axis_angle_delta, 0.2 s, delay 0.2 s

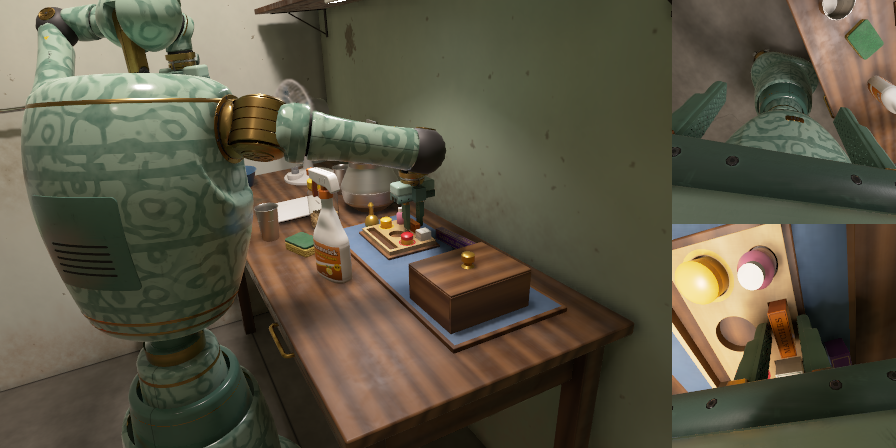R 504 -438 51, 0 0 -100, 63 -78 0, 28. L 341 78 389, 0 0 -100, 0 -100 0, 110. Base. Camera -656 -639 560, 86 32 -39, 31 -95 -9

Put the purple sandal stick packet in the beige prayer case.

right position: -0.2 -0.2 1.9; rotation: -0.20 -0.87 -0.45 0.1; gripper: 3.9
left position: 0.0 0.0 0.0
